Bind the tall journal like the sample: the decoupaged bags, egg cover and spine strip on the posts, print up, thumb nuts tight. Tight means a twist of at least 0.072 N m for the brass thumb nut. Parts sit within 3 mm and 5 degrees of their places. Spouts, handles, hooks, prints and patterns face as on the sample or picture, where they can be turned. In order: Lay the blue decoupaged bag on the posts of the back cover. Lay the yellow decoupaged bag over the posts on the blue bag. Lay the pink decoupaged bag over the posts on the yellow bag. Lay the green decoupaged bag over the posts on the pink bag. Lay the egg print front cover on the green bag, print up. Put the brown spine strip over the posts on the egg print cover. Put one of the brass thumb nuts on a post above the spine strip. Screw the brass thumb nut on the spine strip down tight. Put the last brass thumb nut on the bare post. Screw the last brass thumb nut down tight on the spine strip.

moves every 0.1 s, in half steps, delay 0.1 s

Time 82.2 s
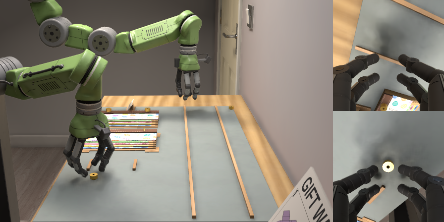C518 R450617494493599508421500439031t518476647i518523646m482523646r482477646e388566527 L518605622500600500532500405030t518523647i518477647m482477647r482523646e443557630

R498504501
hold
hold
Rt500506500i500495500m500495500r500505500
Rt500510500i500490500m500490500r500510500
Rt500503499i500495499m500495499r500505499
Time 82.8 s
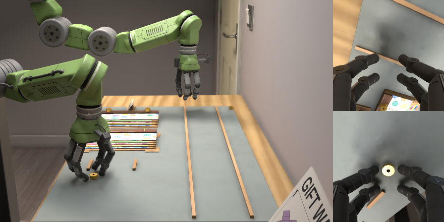C518 R450619494494600508421500439026t518479647i518522646m482521646r482479646e388567527 L518605622500600500532500405030t518523647i518477647m482477647r482523646e443557630

Rt500507498i500489497m500489497r500510497
Rt500509496i500486495m500487495r500513495
Rt500510497
Rr500507498
Rm500497499
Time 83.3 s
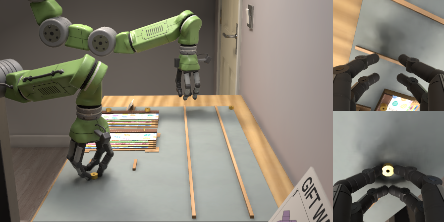C518 R450619494494600508421500439015t518485646i518515646m482507643r482493643e388567527 L518605622500600500532500405030t518523647i518477647m482477647r482523646e443557630

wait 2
R498484501
R498468505
R499448516500494500500
R497440530500484500500
R495456560499464498500
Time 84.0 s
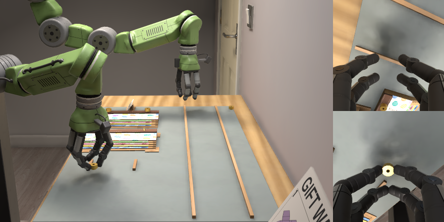C518 R450612496494600507423500436015t518485646i518515646m482507643r482493643e387564528 L518605622500600500532500405030t518523647i518477647m482477647r482523646e443557630

R494478585499446498500
R493494601499436498500e473500531
R492500604499434498500e473506526
R489502603500436500500e473502522
R486500602501438502500e477500517
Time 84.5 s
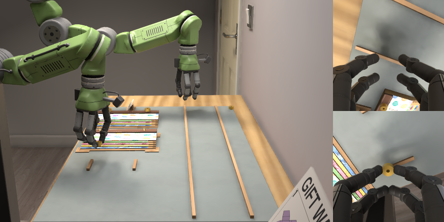C518 R449608517493600502459499409015t518485646i518515646m482507643r482493643e380561535 L518606623500600500532500405030t518523647i518477647m482477647r482523646e443558630

R484502601503438501500e480504514
R481502600503438501500e483502510
R478500599501438502500e486498509
R477502600501438502500
R475506592502446504500
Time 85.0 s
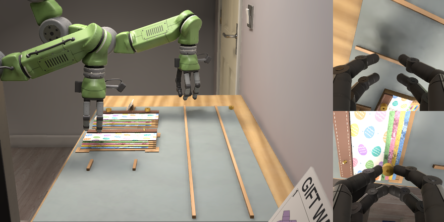C518 R444608546492600497521499402015t518485646i518515646m482507643r482493643e374561539 L518605622500600500532500405030t518523647i518477647m482477647r482523646e443557630

R478510579502458504500
R485514556503476501500
R489516536
R493510519
hold
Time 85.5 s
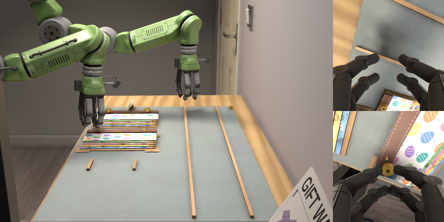C518 R440611562491600495545500411015t518485646i518515646m482507643r482493643e373562540 L518605623500600500532500405030t518523647i518477647m482477647r482523646e443557630

hold
hold
R497500499
R500500500
R506500504
R514500507
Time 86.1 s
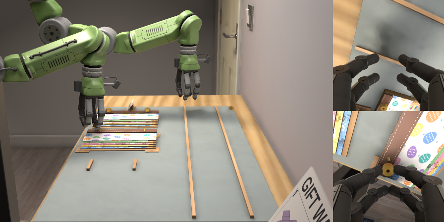C518 R440611562491600496545500411015t518485646i518515646m482507643r482493643e373563540 L518605623500600500532500405030t518523647i518477647m482477647r482523646e443557630

R512504506
R506506504
R500508500
R497508499
R497506499
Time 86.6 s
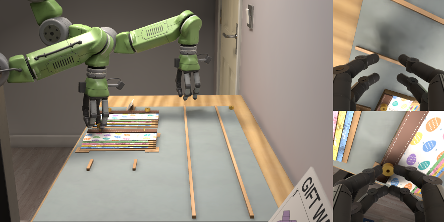C518 R442613563491600496545500411015t518485646i518515646m482507643r482493643e376564541 L518606623500600500532500405030t518523647i518477647m482477647r482523646e443557630

R498506501500500500500
hold
hold
hold
R497500504500526500500
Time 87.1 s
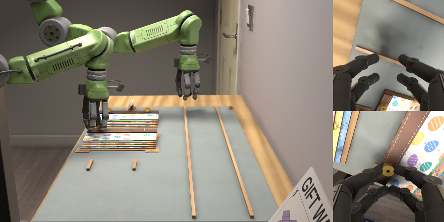C518 R442614563491599496545500411015t518485646i518515646m482507643r482493643e376564541 L518605622500600500532500405030t518523647i518477647m482477647r482523646e443557630

R497500508500554500500
R496500511500580500500e504510500
R498500514500600500500e502506499
R501500515500610500500
R502500514500612500500e502520499 Le502498499
